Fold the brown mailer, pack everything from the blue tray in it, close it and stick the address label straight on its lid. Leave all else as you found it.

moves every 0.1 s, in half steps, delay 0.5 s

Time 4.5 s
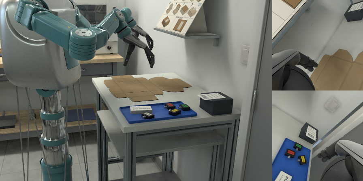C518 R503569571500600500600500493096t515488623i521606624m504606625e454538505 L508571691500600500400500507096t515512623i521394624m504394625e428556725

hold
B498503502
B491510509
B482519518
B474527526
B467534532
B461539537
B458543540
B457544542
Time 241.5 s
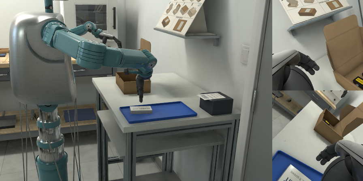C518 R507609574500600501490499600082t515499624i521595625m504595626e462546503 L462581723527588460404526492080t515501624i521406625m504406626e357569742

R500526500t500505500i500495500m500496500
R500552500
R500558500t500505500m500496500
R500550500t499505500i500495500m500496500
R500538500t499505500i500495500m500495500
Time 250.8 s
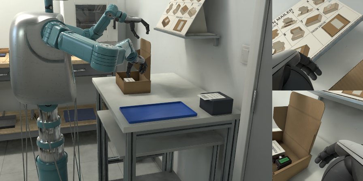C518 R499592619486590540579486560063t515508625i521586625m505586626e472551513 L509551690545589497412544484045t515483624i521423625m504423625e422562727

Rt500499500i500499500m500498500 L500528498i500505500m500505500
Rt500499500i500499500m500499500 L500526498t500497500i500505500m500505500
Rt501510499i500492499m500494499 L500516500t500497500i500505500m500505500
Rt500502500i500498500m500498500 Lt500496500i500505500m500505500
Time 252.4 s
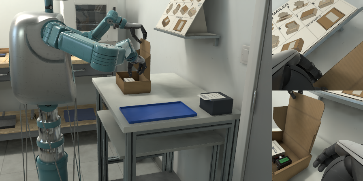C518 R499592619486590540579486560038t515520624i521573626m504574625e472551513 L509559690545589497411544484007t515467624i521445626m504445626e419567727

L475512493506500471500t503472487i498521489m500508495
L471516494504500473500t503473488i498520490
L469522494505500475500t503473488i499519491m501508496
L471526494505500477500
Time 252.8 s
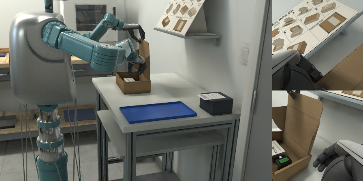C518 R499592619485590540579486560038t515520624i521573626m504574625e472551513 L507559690555584500417554485003t515466625i522447626m504449626e416571728

L473532494505500481500t503475489
L477540495504500483500
L485548496502500488500e452534491
L492550499503500490500
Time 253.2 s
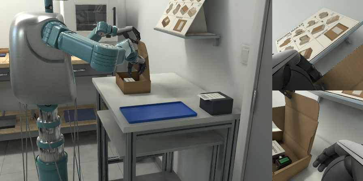C518 R499592619485590540579486560038t515520624i521573626m504574625e472551513 L502561688571570502430571487000t515462623i521449625m503450624e406579729

L500540500
L504526501
hold
hold
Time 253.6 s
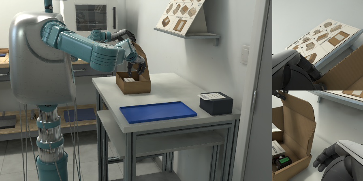C518 R499592619486590540579486560038t515520624i521573626m504574625e472551513 L495564686581558504442581489000t516461623i521449626m504449625e396587728

hold
L508510501t502480492i498514494m501507497
L512512500t501493498i499505498m500502499
L508522499499498506500t500501500i501500500m500499500
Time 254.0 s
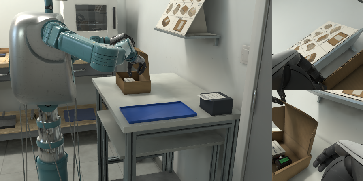C518 R499592619486590540579486560038t515520624i521573626m504574625e472551513 L494568686584554504446584490000t515462624i521450625m504450624e390591726

L500532498497498510500t501501500i503499500
L495536497498500512500t501501500i501498500m500498500
L497538496498500512500t501501500i501498500m500499500
L499542496498500512500t501503499i501494499m500495499
L504544497496500513500t501508499i501486500m500490500
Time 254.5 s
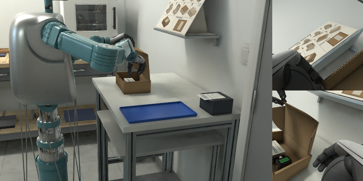C518 R499592619486591540579486560038t515520624i521573626m504574625e472551513 L495568686584555504446584490000t514463624i517450625m504450624e391591726

L506542499496502513500t501513498i500479498m501488498
L508538499496502513500t500514499i500484500m501485499
L508534501497500510500t500506500i500492500m501488499
L510530501499500508500t500499501i500499501
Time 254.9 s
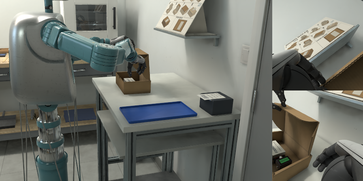C518 R499592619486591540579486560038t515520624i521573626m504574625e472551513 L494573686580559505442580489009t515469625i521446626m504443626e389592726

L508524501499500508500e505496503
L506520501497500508500m500504500e505494505
Lm500506500
L499508504499502506500m500508501
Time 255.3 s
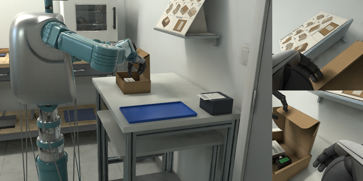C518 R499592619486591540579486560038t515520624i521573626m504574625e472551513 L494580685576565503436576488039t515481624i521428625m504426624e388593725

L483488508494512515500m500508501
L467470513489524526500m500508501
L464464519488530530500m500506500
L467468525486532530500
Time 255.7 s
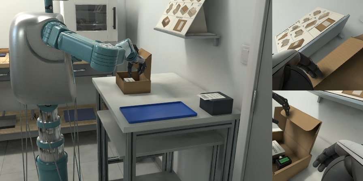C518 R499592619486591540579486560038t515520624i521573626m504574625e472551513 L495584685573568503433573488043t516480625i521427626m505417624e389593725

L474474528482534529500
L478480531480534527500m499501500
L483486539479532525500m499499500
L488492546479530523500
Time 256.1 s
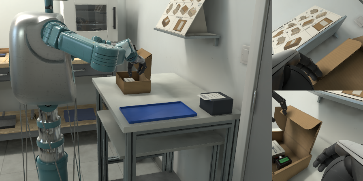C518 R499592619486590540579486560038t515520624i521573626m504574625e472551513 L491582686566575494425566492039t516480625i521427626m505426625e388585733

L494502559475528522500m500498500e493484505
R502500502 L498514571473528522500m500498500e509514495
R520494513510498511500 L499522577471528524500
R544484526520498526500 L500522575471528524500
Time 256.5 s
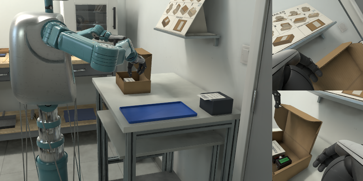C518 R499592619486590540579486560038t515520624i521573626m504574625e472551513 L484577691542585469412546507037t516480625i521427626m504429625e381561747

R561478532527498533500 L516516560471518524500
R564478536529496532500 L539512545469506526500
R564478536529498532500 L557508532470496528500
R562480536527498533500 L564508527470490530500
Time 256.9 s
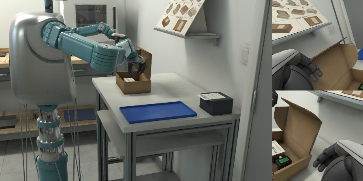C518 R499592619486590540579486560038t515520624i521573626m504574625e472551513 L482578702522584450408535517038t516480625i521427626m504428625e381560747

R555482533526498531500 L564506523472488530500
R549484532524498529500 L557506520476490528500
R537486535519498522500 L549506505481492523500
R511492549512500511500 L535504473492494513500
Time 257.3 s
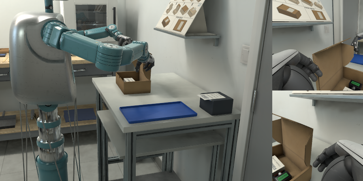C518 R510587626467577554580492560038t515520624i521573626m504574625e477552519 L485581715500572430405522523038t516480625i521427626m504427625e394564743

R488498560e515498536 L521502449
R478500558 L512500444
R481498549 L511500450
R483500541 L510500454e490510503
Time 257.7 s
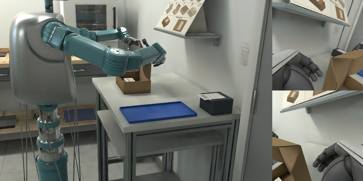C518 R521582634450556566579499561038t515520624i521573626m504574625e481559530 L498581719491554416401505514038t516480625i521427626m504427625e414561735

R480502531501500496500 L501502462499500494500e479512509
R469506512504500485500t500501500 L481506476504500483500
R463510497507500475500 L466510485507500475500
R462512489508500471500 L462512489508500471500
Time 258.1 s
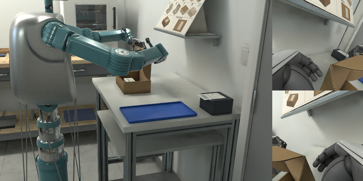C518 R521581645447550569579499561038t515520624i521573626m504574625e485560539 L503581710489550414401500512038t515480625i521427626m504427625e417562732

R466514491508500471500t500501500 L466514491508500471500
R471514492508500473500 L471516492508500471500
R473518494508500473500 L473516492508500471500
R475518493508500471500 L475518491506500471500
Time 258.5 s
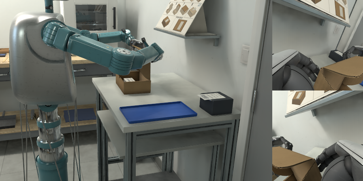C518 R517582652450552569579495561039t515520624i521573626m504574625e485560541 L503582702492552415401505512038t515480625i521427626m504427625e413565734

R475520493508500471500 L477522491506500473500i500502499
R475522495510500472500 L477524493508500473500t499499499
R477522495510500472500 L479524493508500471500i499503499
R479524495508500471500 L479524495508500471500
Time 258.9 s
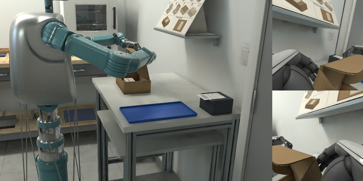C518 R510585650462557573576475560038t515520624i521574626m504574625e482562534 L496585701504557418404526513039t515480625i521426626m504427625e401572737

R481524495508500471500i499498500 L481526495508500471500t500501500i499501500
R483526496508500471500 L483528494508500471500t501497500i500502500m500501500
R486528498508500473500 L485528494508500473500t501492499i500505499m500502499
R488528498508500473500i500498499 L487530496508502473500t501491499m500503499
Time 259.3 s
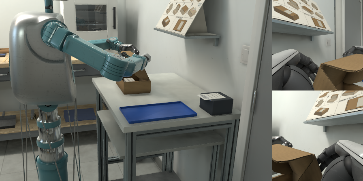C518 R505589648475559576568455557038t515520624i521574626m504574625e479565530 L491589699517560422412545514039t515480624i522425625m504427625e392578737

R490526497506500473500 L491528495506502473500t501493499e489528477
R492522499505500479500 L494522497505500479500t500497500i500503500m500501500e491520481
R496514499504500485500 L496516499504500485500t500500501
R498508500 Lt500501501m500500501
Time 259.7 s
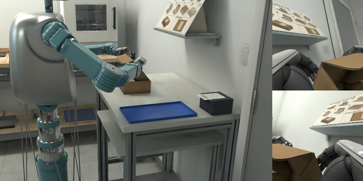C518 R501594647489559580555436554038t515520624i521574626m504574625e471577528 L487594698532559426425564518038t515479624i521426625m504427625e384587732

Lt500502500i500501500
Lt500502500
Lt500502500
Ri501499501
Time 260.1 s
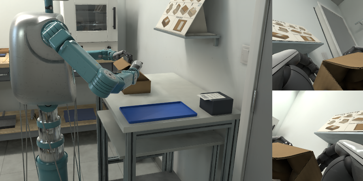C518 R499598647499556583544426551038t515520624i521573625m504574625e469580527 L485598698541556428437574521030t515474623i521428625m504429624e382591729

L500500502t500502500m500499500
L502488518500500502500
L500474532497500508500
L489466522493502521500t500502500i500499500m500498500
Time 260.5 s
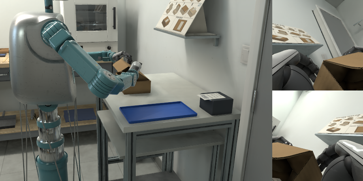C518 R499599647500555583541424550038t515520624i521573625m504574625e469580527 L485599698543555428439576522032t515475624i521428625m504429625e382592727

Rt499500500 L474464502489504534500
Ri499499499 L468464490488504542500
L468466488486504544500
L470468486486502542500
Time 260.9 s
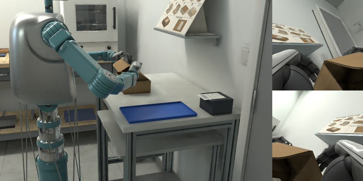C518 R499599647500555583541424550038t515520624i522573626m504574625e469580527 L485598699542555428439576522034t515477624i521428625m504429625e382591728

L473472484486502542500e490450532
L488482475486504542500
Rt501500500 L505492467486504542500
L515498462486504542500
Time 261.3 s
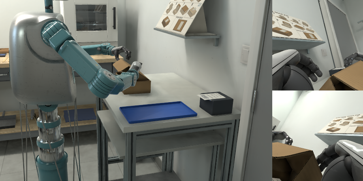C518 R499599647500555583541424550038t515520624i522573626m504574625e469580527 L480591701528558424423561519037t515479624i521427625m504427625e380583736

L517500459486504542500
L517506451490502532500
R503498495 L520512443493502521500
R520486471 L518518441
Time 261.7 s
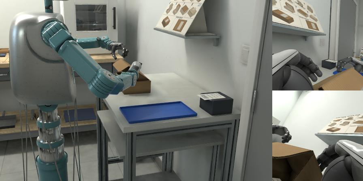C518 R499599647500556583541424550038t514520624i521574625m504574625e469580527 L474585696508556418408536516037t515479624i521427625m504427625e378573742

R537472448 L515522449
R544476453486496500500 L505516467
R543490474470490502500i500501500 L500506488
R541498488462490505500e553390517
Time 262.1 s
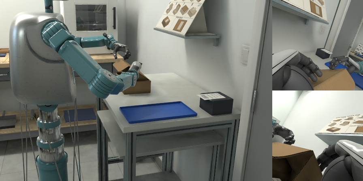C518 R499599647500556583541424550038t515520624i521574625m504574625e469580527 L477585687490548413402509516037t515479624i521427625m504427625e387572741

R537502493462490505500e547390530
R538504495460490506500e545380548 Lm500501500
R542504494456488504500
R544506498454488502500
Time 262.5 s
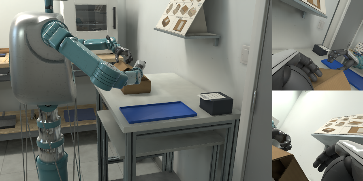C518 R505596639499559581541426554038t515520624i521572625m504574625e473568522 L480588677488546412402506517037t515479624i521427625m504426625e392575739

R545508504456486500500
R544516526464480491500e517446609
R539528561477472481500e517510605 Le500498500
R532542586484466474500e517554607 Lm500502500
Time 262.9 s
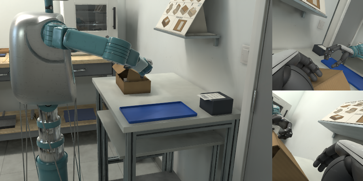C518 R513597636491578562538445575038t515520624i521573625m504574625e484544528 L480589677488546412402506517038t515479624i521427625m504426625e392575739

R529546595488462471500e507572610
R517540593492468475500e497566605
R494532588496478482500e488550590
R476522586499488490500e484540573
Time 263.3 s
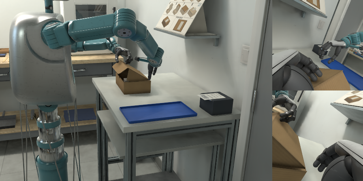C518 R522599637487593535527470591038t515520624i521574625m504574625e489523550 L480589677488546412402506517038t515479624i521427625m504426625e392575739

R467520583499492494500e481540563
R465518584499494494500
R463520584499494494500
R464516572501494494500
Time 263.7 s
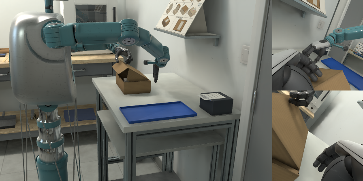C518 R528609655497597523498477597038t515520624i521574625m504574625e491536573 L480589677488546412402506517037t515479624i521427625m504427626e392575739

R464512545501496496500
R472506520 L502502498501500496500
R485502506500498500500 L504506499504500485500
L504508501507500477500m499501499
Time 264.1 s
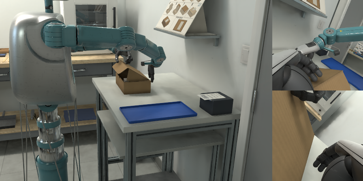C518 R523613673500598521488479597038t515520624i521574625m504574625e487545589 L480589677488546412402506517037t515479624i521427625m504427626e392575739

L502508502509500475500
L502508502507500475500
L502508502507500475500
L504508501507500475500m500499500e491512495
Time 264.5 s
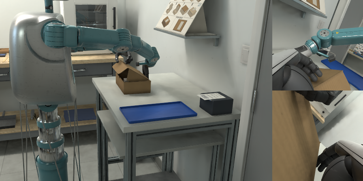C518 R516616684502598521485479597038t515520624i521574625m504574625e483547597 L480589677488547412402507517037t515479624i521427625m504427625e392575739

L504508501507500475500m501499501
L504510501507500475500t497500501
L506510499507500475500
Rt502500500 L504512499508500473500t496499500
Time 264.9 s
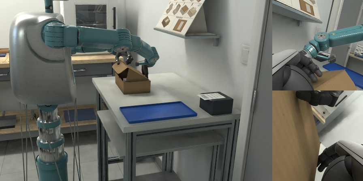C518 R515616684502598521484479596038t514520624i521574625m504574625e483547597 L481591677497552415404523518037t516479624i521427625m503428625e390578737

L500516500508500473500t495497500
L496522499507500475500
Rt503501500 L492528497507498475500t494496499
L490532497506498473500t493496499
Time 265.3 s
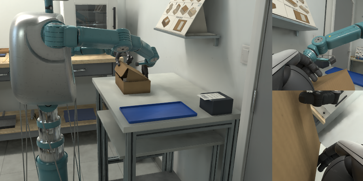C518 R515616684502598521484479596038t514520624i521574625m504574625e483547597 L482592677507556417410540519039t518481624i521427625m504427625e388582736

L491530495506500473500t493496499
L493524495510498486500t492496499
L491512493514490512500
L490504489516484530500t493496499
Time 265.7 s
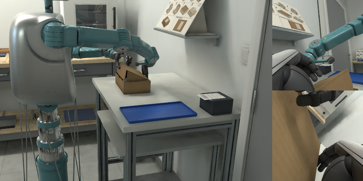C518 R515616684502598521484479596039t514520624i521574625m504574625e483548597 L481596677519558421421556522040t518482625i521427625m504427626e383588731

Rt503501500 L488502488515482538500
L488504489515482538500
Rt503501500 L486512488515482538500t500499499
L488520486516482540500t504502500
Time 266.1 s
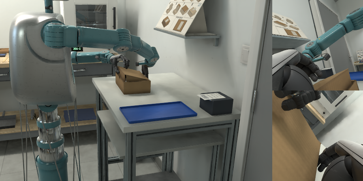C518 R515616684502598521484479596038t514520624i521574625m504574625e483548597 L479601676528559424429565525039t516480625i521427625m504427626e380592728

L490528487513482539500t505503500m499502499
L495526493512484531500t504503501
Rt500500501 L497516496m499502499
hold
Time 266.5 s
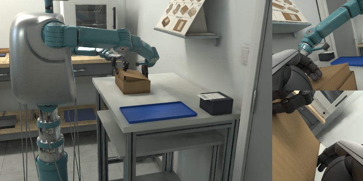C518 R515616684501598521484479596038t516520624i521574625m504574625e483547597 L477603674520574435412542521036t510477624i521427625m505426626e380578739

Rt499500500
Rt499500500
Lm499502501
Rt499500500
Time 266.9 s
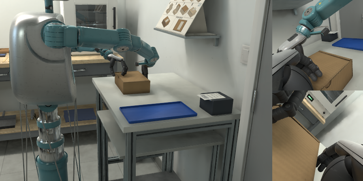C518 R515616684502598521484479596038t517521624i521574625m504574625e483547597 L474608672506584446402515512038t514480624i521427625m504426625e386575740

R506496497t499506500i500496501m500495500 L498498500t500496500i500504500m500504501
R514488488502502502500 L494478501m500505500
R526474470504506501500i500496500m500495500 L492458513499502494500t501494499i500503500m500502499
R534456441505512503500t500503499m500499500 L490448544499506476500t501485497i500508499m500504499
R536446424505518505500t500501500i500497500m500498500 L489452568499510464500t500499500i500500501m500501500
R532448425507518505500m500499500 L488460576500510460500t500498500i500502500m500502500
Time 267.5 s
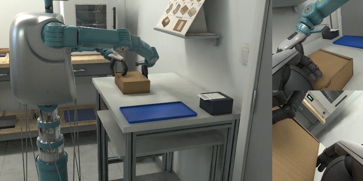C518 R515616684502598521484479596038t516521625i521573625m504574625e483547597 L474607672506584446402515512039t515480624i521427625m504426625e386575740

R529454429507516505500t500499500 L493466578501510462500t500507502i500497501m500499501
R519456421511522507500 L501474583509516475500i500498500e472496500
R503458409517532508500 L508480586521526491500
R490460398525538509500 L511482581529534504500t500502500
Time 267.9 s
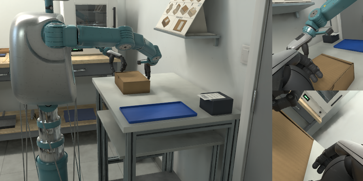C518 R520610678501597524489477597027t515526625i521569625m504568625e487542589 L473600676511583446403522514027t515473624i521432625m504430625e382571743

R482464398527542508500 L515484581534536511500
R494474402525540503500 L517486580538536515500
R515484407520538495500 L515488579539536517500
R536498408515536490500 L513490567532530516500
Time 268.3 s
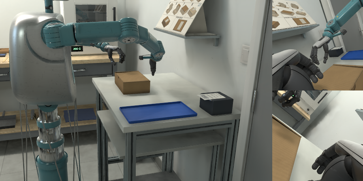C518 R525600661502596529504471595026t515526624i521567626m504568625e492532569 L472593694527580446414545523028t515474624i521432626m504431625e370565746

R550504410512534488500 L511492549524522511500
R559506413510534486500 L506496525515512506500
R561506413508536485500e465542448
R559506413508536485500e466540458
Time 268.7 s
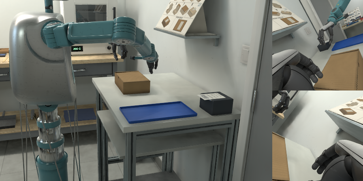C518 R524592640510589545533454583026t515526624i521567626m504568625e488531538 L475590711510592461422531554030t515476625i521431625m504430626e382564746

R559506415510536484500e469536466
R561508415510536484500e472530472 L500500500
R561508415510536484500e479526481
R559506415510536484500e484524488
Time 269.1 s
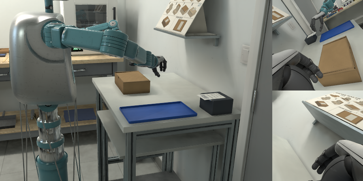C518 R534591621530582548549443567026t515526624i521567626m504568625e479541520 L476588723498597477431515571031t515476625i521431625m504430626e394560744

R559506415510536482500e489518493
R561506417510536482500
R560510421510534484500
R549540445508524487500
